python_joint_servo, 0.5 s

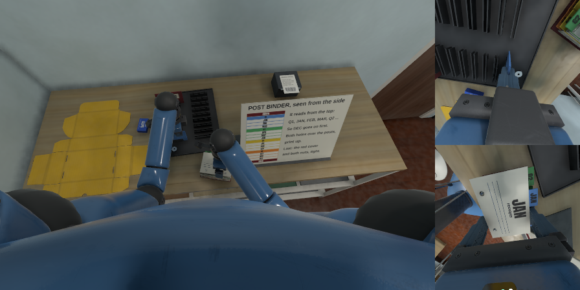R joints -37 -2 109 0 -107 136, 347 -15 84, -1 -1 -100, 99 -16 -1, 89. L joints -7 9 96 0 -104 -75, 491 169 88, 2 0 -100, -99 -15 -2, 3. Torso joints 753. Base. Head 0 66. Camera 90 0 855, 41 0 -91, 0 -100 0
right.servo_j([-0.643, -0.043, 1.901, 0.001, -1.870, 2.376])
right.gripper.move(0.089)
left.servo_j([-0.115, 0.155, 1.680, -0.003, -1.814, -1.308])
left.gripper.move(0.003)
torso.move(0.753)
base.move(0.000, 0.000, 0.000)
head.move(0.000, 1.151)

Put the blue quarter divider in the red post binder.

right.servo_j([-0.641, -0.048, 1.875, 0.001, -1.840, 2.373])
right.gripper.move(0.094)
left.gripper.move(0.000)
